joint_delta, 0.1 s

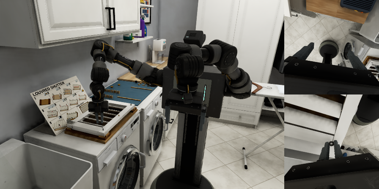R joints -28 124 15 122 -61 16 110, 389 -475 115, -1 -1 -100, -49 87 -1, 16. L joints 133 -16 -147 46 -73 76 141, 606 60 335, 0 0 -100, 0 -100 0, 110. Torso joints 689. Base. Camera 1239 172 692, -85 -37 -37, -40 92 0

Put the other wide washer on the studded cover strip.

R443532539499541491510493 L501500501501499500500500 B500500500
